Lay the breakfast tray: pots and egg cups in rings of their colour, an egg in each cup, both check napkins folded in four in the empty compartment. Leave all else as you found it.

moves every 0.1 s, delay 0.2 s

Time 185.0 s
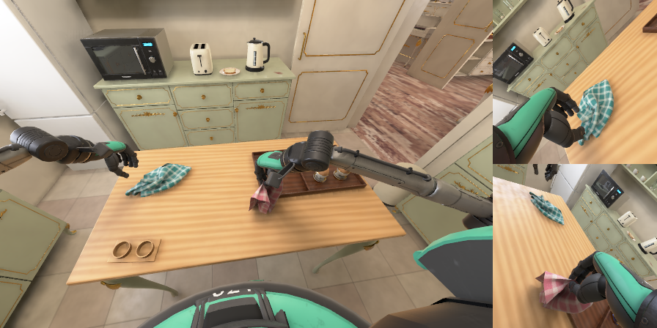C548 R521604324500600500441500580000t515544622i521557625m504556623r487553622l472555609e614563272 L405603336500600500492500400029t515475624i521431626m504431625r487430622l472428609e376546232 E492546

R529502499500520499500
R528502500500520499500
R526503502500520500500
R522506507500518500500
R517510514500514499500
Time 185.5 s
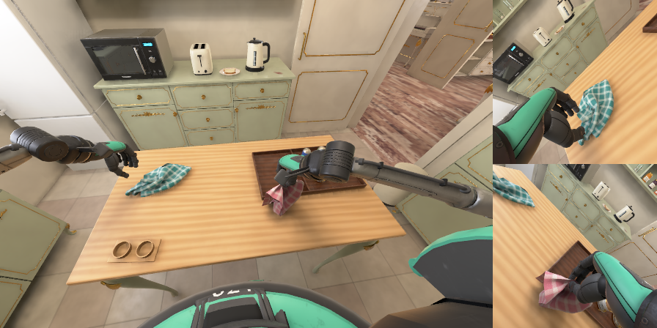C548 R534605324500600500469500595000t515544622i521557625m504556623r487553622l472555609e620558266 L405603336500600500492500400029t515475624i521431626m504431625r487430622l472428609e376546232 E492546

R511515523499509499500e494507507
R504518531
R499518536500501500500
R496517537
R495514537
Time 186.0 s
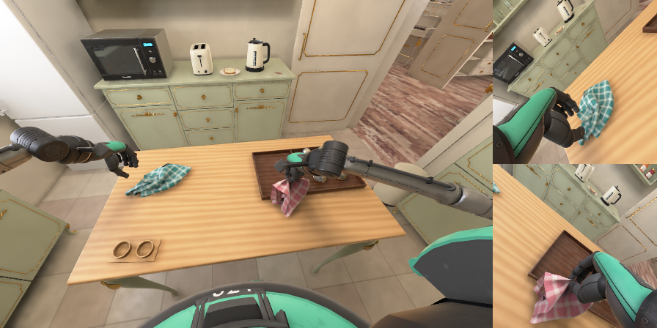C548 R540613336500600499487501599000t515544622i521557625m504556623r487553622l472555609e617561268 L405603336500600500492500400029t515475624i521431626m504431625r487430622l472428609e376546232 E492546

R495513537
R495513537
R494514537500500500500
R494515536498500500500
R495517536497500499500
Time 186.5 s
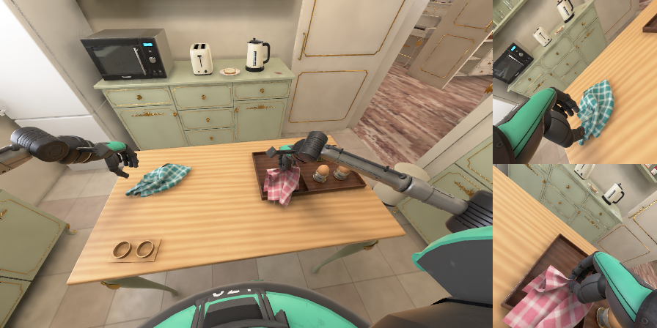C548 R538620355500600498487502599000t515544622i521557625m504556623r487553622l472555609e607570277 L405603336500600500492500400029t515475624i521431626m504431625r487430622l472428609e376546232 E492546

R495517534
R495516529499500500500
R496514525499500500500
R497513523499499500500
R497513522499499500500
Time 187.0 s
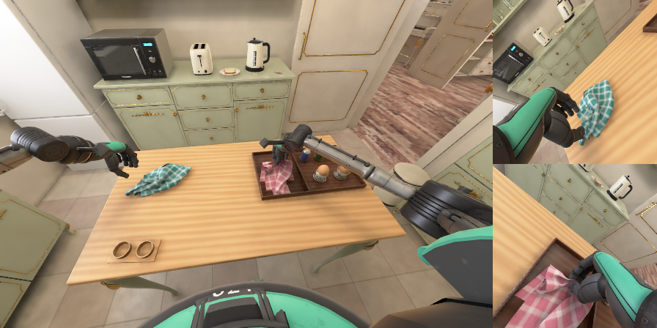C548 R535628370500600494487506599000t515544622i521557625m504556623r487553622l472555609e597573284 L405603336500600500492500400029t515475624i521431626m504431625r487430622l472428609e376546232 E492546

R497513521499500500500
R497512520
R498511519499500499500
R499509514
R499504507
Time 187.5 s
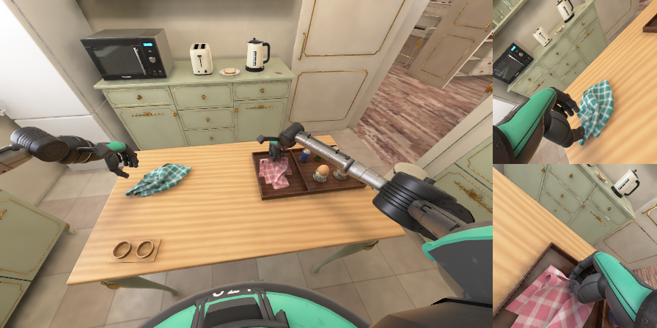C548 R534635381501600491487509599000t515544622i521557625m504556623r487553622l472555609e586575290 L405603336500600500492500400029t515475624i521431626m504431625r487430622l472428609e376546232 E492546

hold
hold
hold
R501492498501500501500e509497499 L501499501500500498500t500502500i500498500m500498500r500498500l500498500
R501482495502500501500e515495497 L502498500499500496500
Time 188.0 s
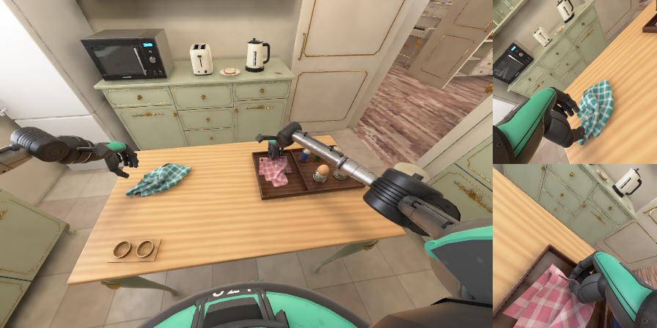C548 R534636384501600491487509599000t515544622i521557625m504556623r487553622l472555609e582574293 L405603336500600500492500400029t515475624i521431626m504431625r487430622l472428609e376546232 E492546

R502469492504501501500e521493495 L503496500499501494500i500498500
R501460489505500500500 L504494499499501492500
R501454486505500500500 L504494499499501490500
R500452483504500501500 L504494499499501489500
R498451480 L505494500498501488500
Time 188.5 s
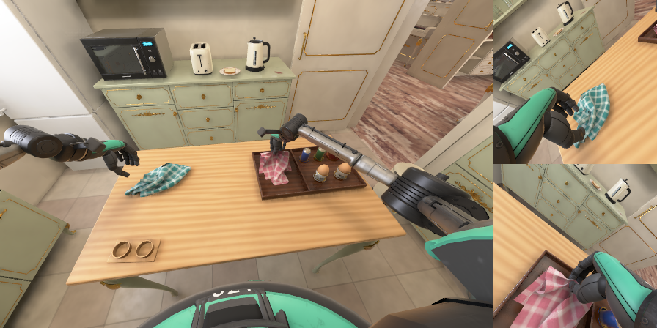C548 R534622380501600497487503599000t515544622i521557625m504556623r487553622l472555609e589572290 L407601335510600498491499400033t515477624i521429626m504429625r487428622l472426609e376545231 E492546

R496451477500500500500 L505494500498501487500
R492450475 L506493501498502487500
R489451474 L505494500498502487500
R482453473e500487507 L505493500498501487500
R475456474e492488512 L506494500499501487500
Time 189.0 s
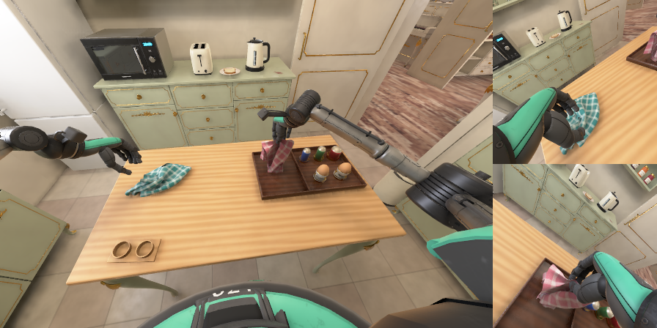C548 R532598369500600500487500599000t515544622i521557625m504556623r487553622l472555609e598566288 L410598335531595495488499401033t515477624i521429626m504429625r487428622l472426609e376546231 E492546

R466461475e483491517 L506494500499501487500
R460466476 L505495500498501487500
R457470477 L505494500498501487500
R455472478 L505494500498502487500
R454474478 L506494500498502488500
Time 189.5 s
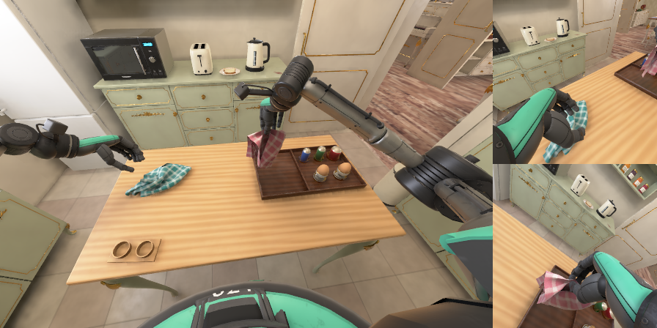C548 R516578356500600500487500599000t515544622i521557625m504556623r487553622l472555609e593561295 L414595335551585492486499401033t515477624i521429626m504429625r487428622l472426609e376547232 E492546

R454474479 L506494500498501488500
R454474479 L506495500498501488500
R454474479e461478516 L505495500499501488500
R455475479e467465515 L505495500499501489500
R459477480e473459512 L504496499499501491500
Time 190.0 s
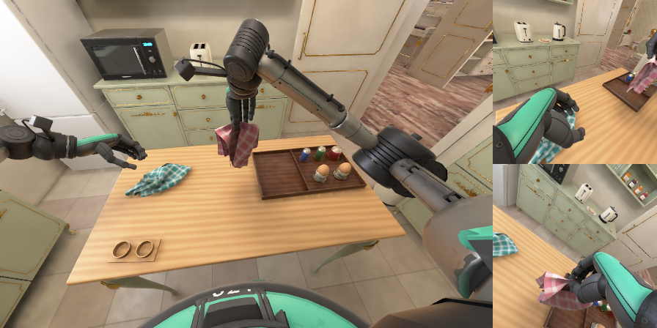C548 R493565345500600500487500599000t515544622i521557625m504556623r487553622l472555609e573557304 L418592335568572488483499401033t515477624i521429626m504429625r487428622l472426609e377550234 E492546

R468482484e479464508 L504496500499501493500
R478487489e486474504 L503497500499501494500
R489493495e493485502
hold
hold
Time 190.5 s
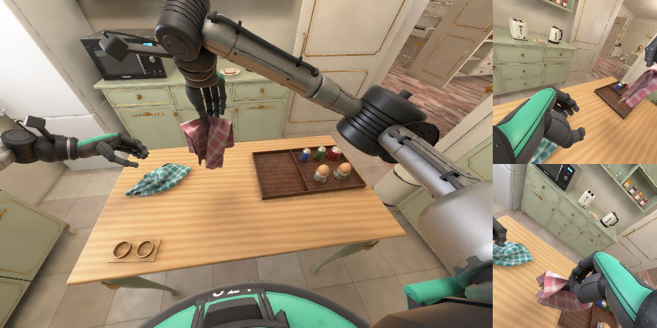C548 R476556337500600500487501599000t515544622i521557625m504556623r487553622l472555609e559541310 L420590335577561485481500402033t515477624i521429626m504429625r487428622l472426609e378553236 E492546

hold
hold
hold
hold
hold
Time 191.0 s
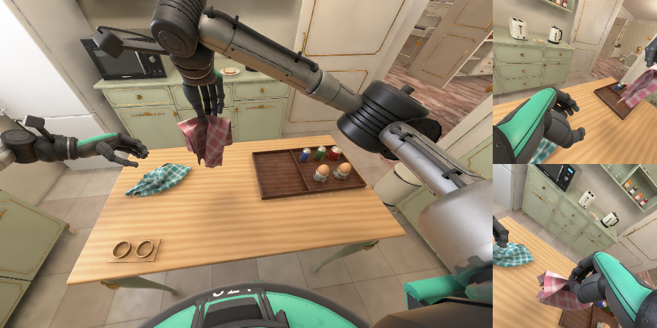C548 R476555337500600499487501599000t515544622i521557625m504556623r487553622l472555609e559539310 L420590335577561485481500402033t515477624i521429626m504429625r487428622l472426609e378553236 E492546

hold
hold
hold
hold
hold
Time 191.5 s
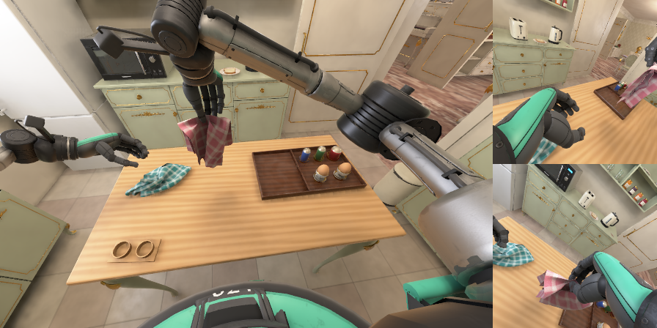C548 R476555337500600499487501599000t515544622i521557625m504556623r487553622l472555609e559539310 L420590335577561485481500402033t515477624i521429626m504429625r487428622l472426609e378553235 E492546

R500500499500503500500 L503500500500498498500t500498500i500503500m500502500r500503500l500503500
R500500499500506500500e497493500 L505499500500497496500t500497500m500501500
R500499499500511500500e496485501 L508499499500496495500t501491499i500506499m500502500
R500499500500515500500e494480501 L509499499500495494500t500500501i500501500m500500501
R500500500500518499500e490482500 L512501499500494492500t500495499i500504499m500502500
R500498500500518500500e488480499 L513498500501493491500t499503500i500498500m500501500
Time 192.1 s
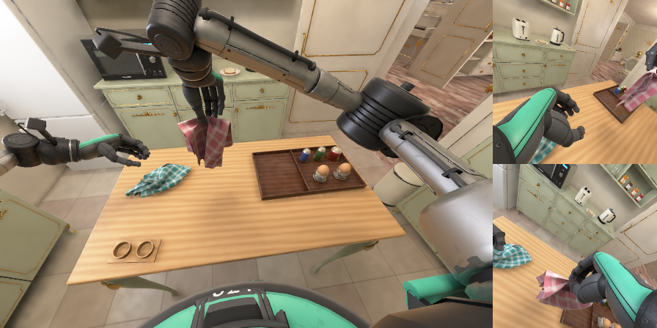C548 R476556337500600499495501600000t515544622i521557625m504556623r487553622l472555609e558536310 L422589335581558488485501401027t515474624i521432625m504430625r487431622l472429609e378553234 E492546

R500499500500519500500e489480498 L514499499501492491500t500502500
R501501500500519500500e487483499 L514501499500492490500
R500499499501519499500e486482498 L515498500500492489500
R500502499500518499500e485486497 L516502499500492489500
R499496501500518500500e487480496 L514496500501491490500e502507489
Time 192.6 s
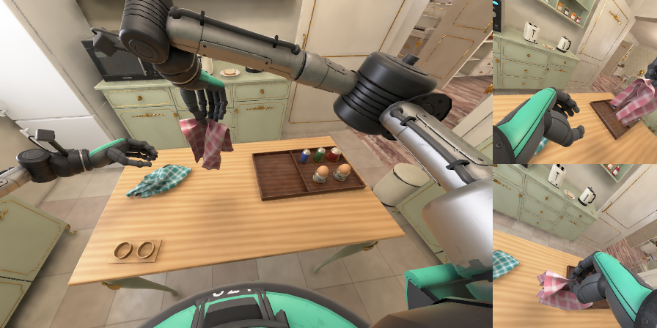C548 R476556337499600500531501595000t515544622i521557625m504556623r487553622l472555609e551526309 L429589336590544500499503400027t515474624i521432625m504431625r487431622l472429609e377555229 E492546

R500500500500517500500e488480495 L515500499501491490500e505515489
R501500499500516500500e488481494 L516500499501492489500e506519490
R501498499500516500500e488481494 L516499499501492489500e507520490
R500499500500516500500e487483493 L515500500500492490500e509522490
R500500501500516499500e487484493 L515500500500492490500e511524489
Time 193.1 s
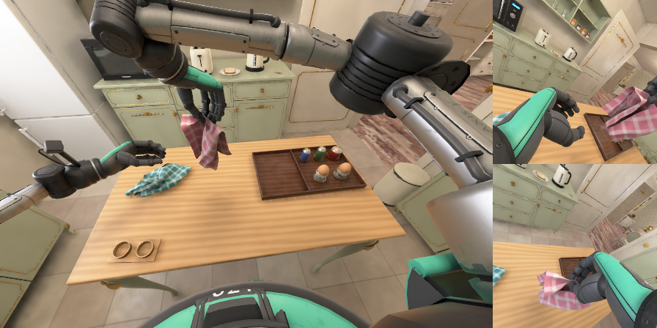C548 R476556337499600500556500583000t515544622i521557625m504556623r487553622l472555609e546518307 L437588336595528513513503401028t515474624i521432625m504431625r487431622l472429609e379559225 E492546

R500500500500515499500e487486493 L515500500500492490500e513526490
R500500500500515500500e487487492 L515501500500493491500e514526491
R500499499500515500500e487488492 L517499502500495494500e512521497
R500499500500516500500e486489492 L520498504e509515503
R500500500500516500500e486490492 L520499505e507510507
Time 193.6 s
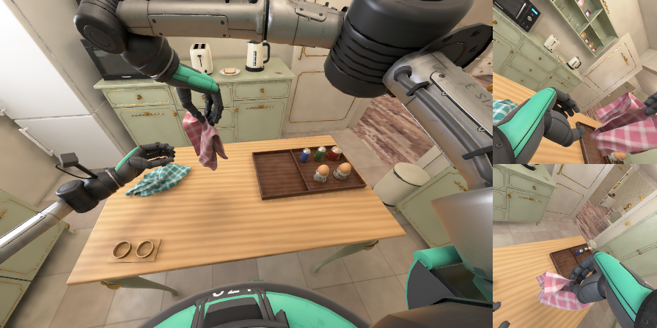C548 R476555337500600500579500562000t515544622i521557625m504556623r487553622l472555609e538508303 L445588337596510527527500404028t515474624i521432625m504431625r487431622l472429609e386573220 E492546

R500500500500515500500e487492492 L519500505e506508507
R500499500500512500500e490493493 L517499505
R501499500500508500500 L515500504
R500499500500504500500 L509499502
L504500500500499500500
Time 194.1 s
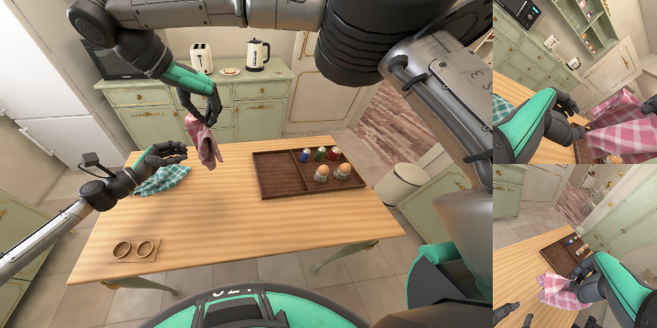C548 R476555337499600500591500542000t515544622i521557625m504556623r487553622l472555609e533505300 L454587339596509528528500404028t515474624i521432625m504431625r487431622l472429609e388577223 E492546

hold
L500500500
hold
hold
hold
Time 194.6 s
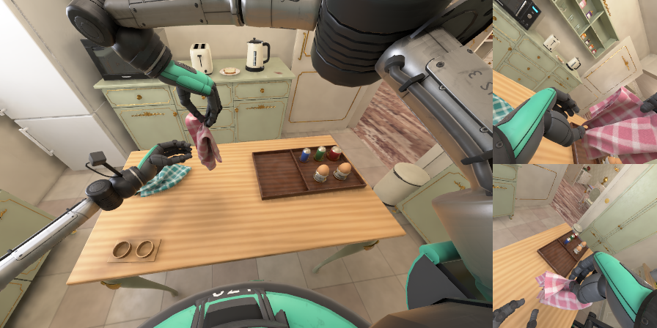C548 R476555337500600500592500538000t515544622i521557625m504556623r487553622l472555609e532505299 L457587340595509529529500404028t515474624i521432625m504431625r487431622l472429609e388577224 E492546

hold
hold
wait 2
L504500503500501500500t500498500i500502500m500503500r500503500l501503500
L509501506500502500500t500496500i500504500m500504500r500504500l501504500
L512501508t500498500i499500500m500501500
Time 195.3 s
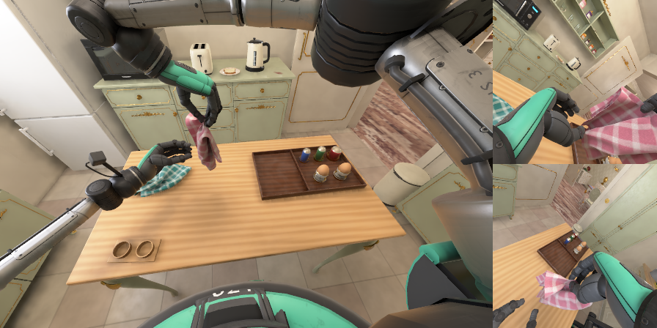C548 R476555337499600500592500538000t515544622i521557625m504556623r487553622l472555609e532505299 L457587340595509529529500404028t515474624i521432625m504431625r487431622l472429609e388577225 E492546

L514501507500501500500t500492498i500503499m500502499l500502500
L515501506t499500500i500499500m500501500
L515500505t500494499i500504500m500503500
L514500504t501490497i500506499m500503499
L512500503t500502501i500500501m500500501
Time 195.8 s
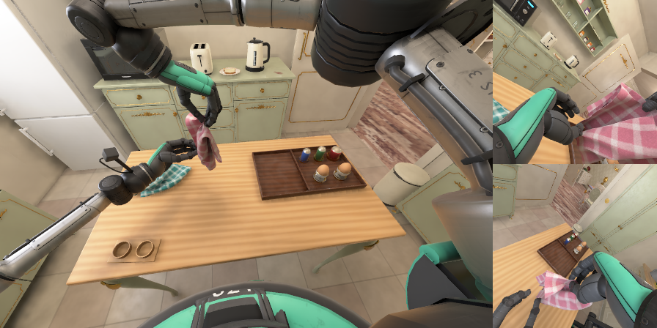C548 R476555337500600500592500538000t515544622i521557625m504556623r487553622l472555609e532505299 L462588343596509527527500404018t515468623i521435625m504435625r487435622l473433609e390578229 E492546

L508500501i500498501m500499501
Lm500499501
hold
hold
hold
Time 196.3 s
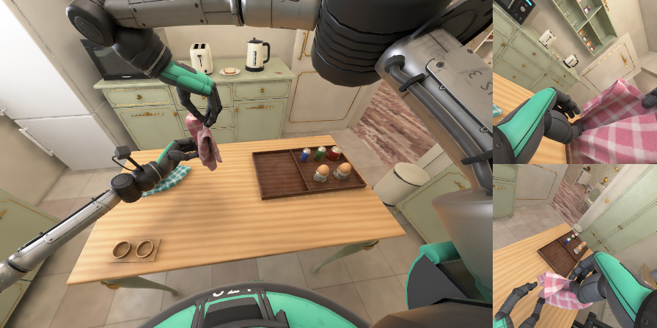C548 R476555337499600500592500538000t515544622i521557625m504556623r487553622l472555609e532505299 L467588344596509527527500404019t515470624i521436626m504436626r487435622l473433609e390578233 E492546

hold
hold
hold
hold
hold
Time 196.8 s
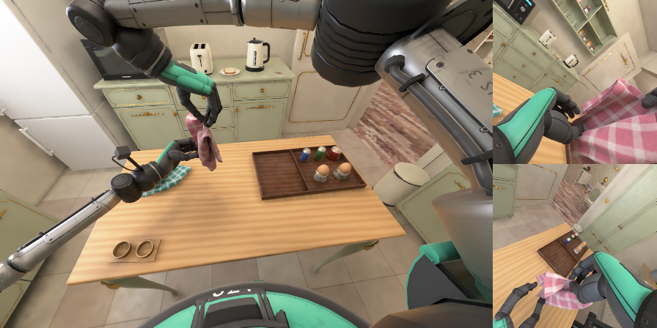C548 R476555337499600500592500538000t515544622i521557625m504556623r487553622l472555609e532505299 L467588344596509527527500404020t515471624i521436626m504436626r487435622l473433609e390578233 E492546

hold
hold
L500499499
L501498498t500496500i500504500m500504500r500503500l500503500
L501498498t500494500i500506500m500506500r500505500l500505500
Li500506500m500506500r500505500l500505500
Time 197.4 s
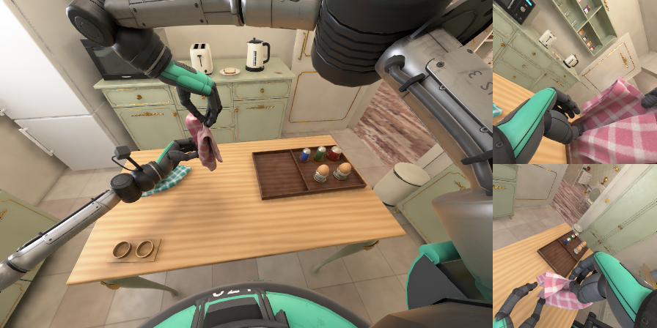C548 R476555337499600500592500538000t515544622i521557625m504556623r487553622l472555609e532505299 L467588344596509527527500404019t515471624i521436626m504436626r487435622l473433609e390578233 E492546

Lt500495500i500506500m500506500r500505500l500506500
Lt500495500i500506500m500506500r500505500l500506500
Lt500495500i500507500m500506500r500505500l500506500
Lt500495500i500507499m500506499r500505500l500506500
Lt500495500i500507498m500506499r500505500l500506500
